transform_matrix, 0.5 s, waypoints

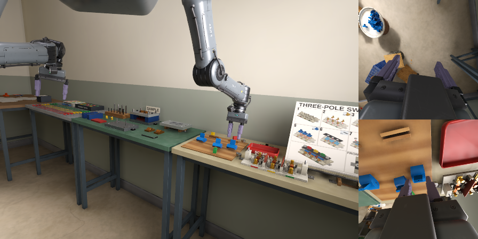R 343 -532 66, -17 13 -98, -57 -82 -1, 40. L 314 358 237, 10 20 -97, 38 -91 -15, 94. Base. Camera -573 -210 334, 98 -4 -21, -3 -100 5
right matrix: 0.801 -0.574 -0.172 0.343 -0.560 -0.819 0.127 -0.532 -0.213 -0.005 -0.977 0.066; gripper: 0.040
left matrix: 0.919 0.382 0.103 0.314 0.356 -0.912 0.204 0.358 0.172 -0.151 -0.973 0.237; gripper: 0.094
base: 0.000 0.000 0.000

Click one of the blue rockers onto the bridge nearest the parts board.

right matrix: 0.799 -0.573 -0.181 0.338 -0.561 -0.819 0.120 -0.529 -0.217 0.006 -0.976 0.037
